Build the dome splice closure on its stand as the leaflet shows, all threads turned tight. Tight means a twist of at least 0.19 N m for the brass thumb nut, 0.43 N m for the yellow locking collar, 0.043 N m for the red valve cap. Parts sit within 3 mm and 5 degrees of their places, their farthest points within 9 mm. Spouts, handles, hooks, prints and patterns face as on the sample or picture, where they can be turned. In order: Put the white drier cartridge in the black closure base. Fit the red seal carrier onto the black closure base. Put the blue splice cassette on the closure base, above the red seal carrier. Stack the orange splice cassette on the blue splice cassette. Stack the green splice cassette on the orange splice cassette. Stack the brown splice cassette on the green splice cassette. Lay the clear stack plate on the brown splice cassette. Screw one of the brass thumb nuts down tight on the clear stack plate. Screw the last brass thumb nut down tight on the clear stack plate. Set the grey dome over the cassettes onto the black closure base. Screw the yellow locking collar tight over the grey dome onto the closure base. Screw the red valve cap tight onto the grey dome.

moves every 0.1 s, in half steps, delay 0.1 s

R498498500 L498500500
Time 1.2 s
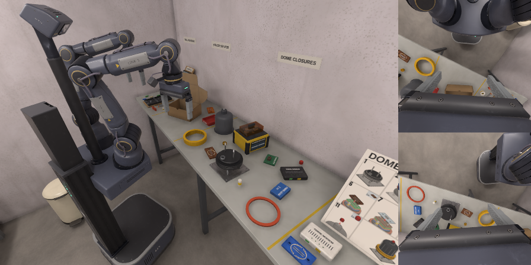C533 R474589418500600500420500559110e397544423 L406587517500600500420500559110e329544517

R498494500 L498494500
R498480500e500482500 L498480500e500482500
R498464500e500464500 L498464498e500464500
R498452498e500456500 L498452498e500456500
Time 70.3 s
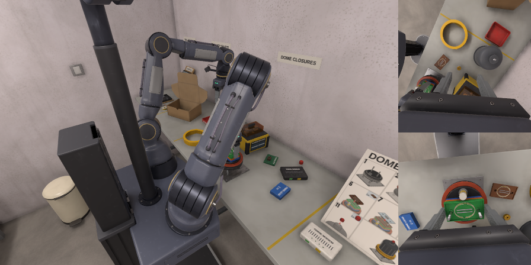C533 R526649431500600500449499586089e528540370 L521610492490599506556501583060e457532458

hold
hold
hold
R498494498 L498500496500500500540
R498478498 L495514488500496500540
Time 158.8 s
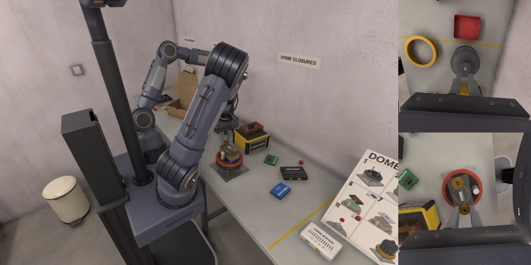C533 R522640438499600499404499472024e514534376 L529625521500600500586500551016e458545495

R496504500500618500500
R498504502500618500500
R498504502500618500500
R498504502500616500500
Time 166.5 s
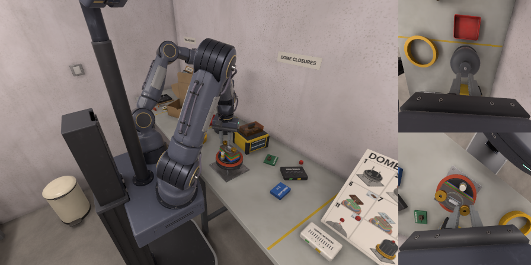C533 R522641438499600499410500544024e507532380 L529625521500600500586500551016e458545495

R500498502502620500500
R500498502500622500500
R500500502500620500500
R500500502500618498500
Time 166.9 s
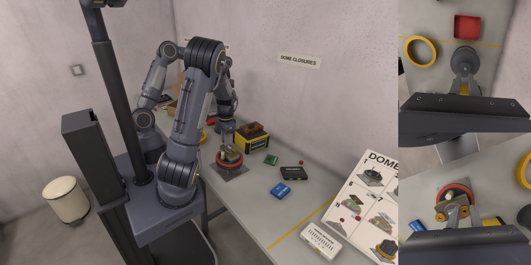C533 R522641438499600500480500598024e501530383 L529625521500600500586500551016e458546495

R500500500500622498500
R500500500500622500500e457498528
R500500500500620500500
R500500498500618500500
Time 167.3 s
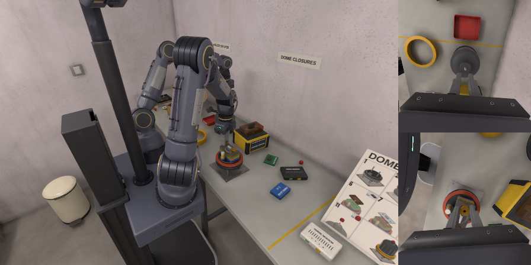C533 R522641438499600500564500577024e493529388 L529625521500600500586500551016e458546495

R500500498498620500500
R498500498498620500500
R498500498498618500500
R498500498498610500510e446514541
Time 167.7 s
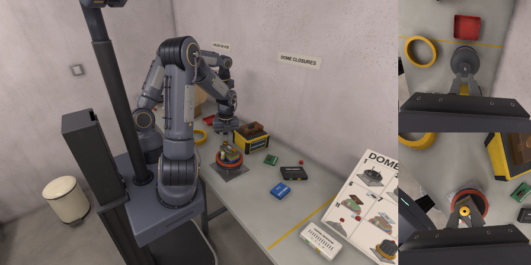C533 R522641438499600500600501498024e483530394 L529625521500600500586500551016e458545495

R498500498500568500500
hold
hold
hold
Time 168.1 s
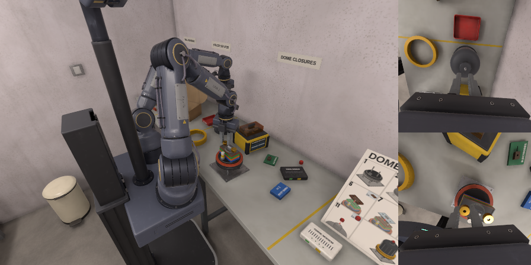C533 R522641438499600500585501447033e476532399 L529625521500600500586500551016e458545495

hold
R498498496500492500500
R498498496500450500500
R500498498500406500500
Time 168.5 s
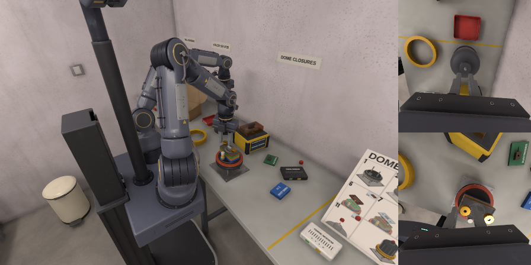C533 R522641438499600500586501449034e476532399 L529625521500600500586500551016e458545495

R500498498502384500500
R500498498502380500500
R500500498500382500500
R498498498500384500500
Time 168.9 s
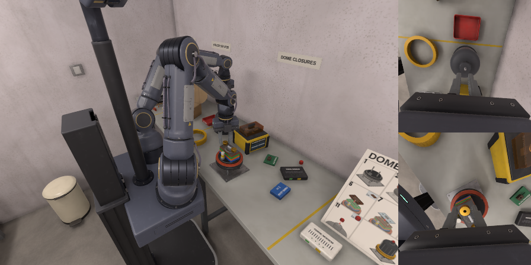C533 R522641438499600500597501526034e485530393 L529625521500600500586500551016e458545495

R498498498502380500500
R500498498502380500500
R500500498502380500500
R498498498500378500500
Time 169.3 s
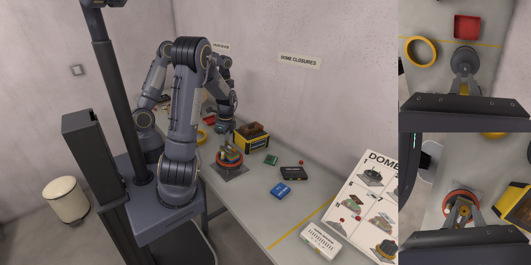C533 R522641438499600500541500591034e494529387 L529625521500600500586500551016e458545495

R498498496500382500500
R500498498502382500500
R500500498502382500500
R498500498500382498500
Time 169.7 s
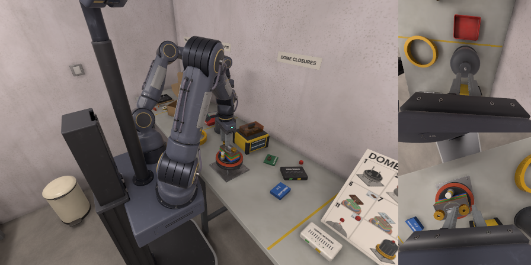C533 R522641438499600500454499589034e501530383 L529625521500600500586500551016e458545495

R498498498500380498500
R498498498500380500500
R500498498500380500500
R500498498500380500500
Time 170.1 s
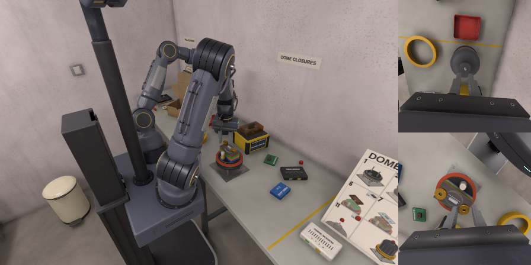C533 R522641438500600500402500520034e508532379 L529625521500600500586500551016e458545495

R498498498502380500500
R498500498502382500500e521508492
R498500498500380500500
R498500498500380500500
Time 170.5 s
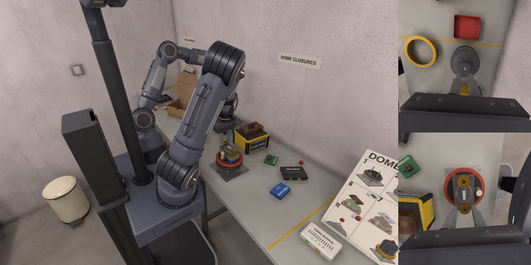C533 R522641438499600501424500435034e513534376 L529625521500600500586500551016e458545495

R500498498500380500500
R500498498502382500500
R498500498502382500500
R498500498500382498500
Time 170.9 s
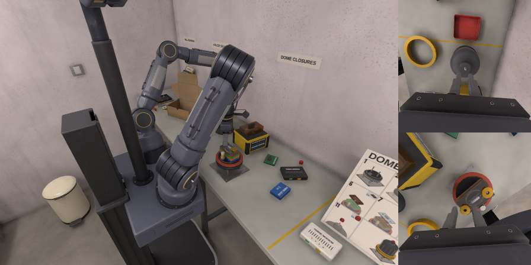C533 R522641438499600500503500400034e519537374 L529625521500600500586500551016e458545495

R498498498500380498500
R498498498502390500500
R498500498500430500500
R500500498500476500500
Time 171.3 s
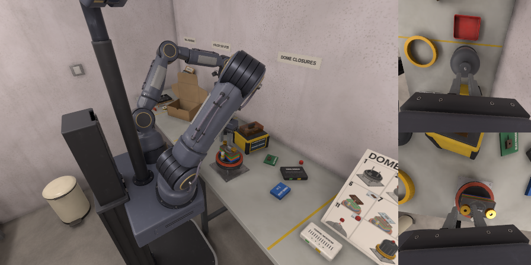C533 R522641438500600500579501438034e525540372 L529625521500600500586500551016e458545495

R498498500
hold
R498498498500500500500
hold
R500500498500500500466
hold
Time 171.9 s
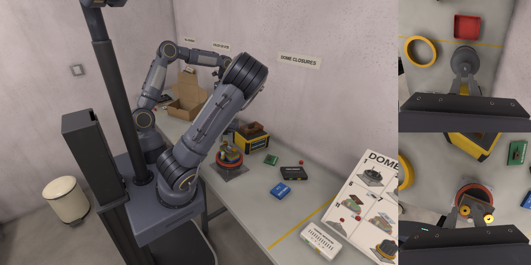C533 R522641438499600500585500447034e526541371 L529625521500600500586500551016e458545495

hold
R498498498
hold
hold
hold
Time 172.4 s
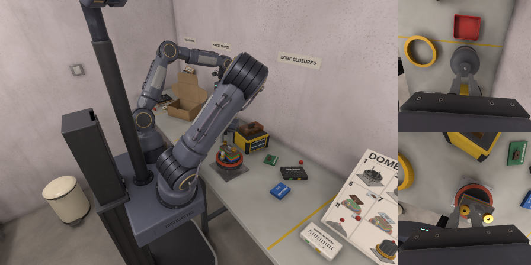C533 R522641438500600500585500447024e526541372 L529625521500600500586500551016e458545495

hold
R498498500500526500500
R498498500500574500500
R496498500500608500500
R496498500500618500500
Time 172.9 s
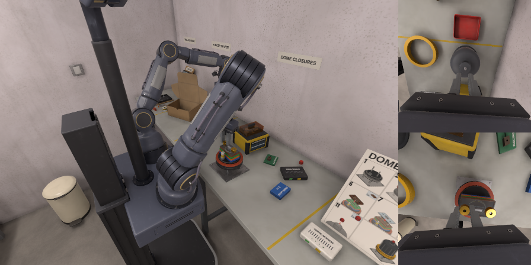C533 R522641438500600500561500421024e524540372 L529625521500600500586500551016e458545495

R496498500500622500500
R496498500500618500500
R496498500500622500500
R496498500500620502500
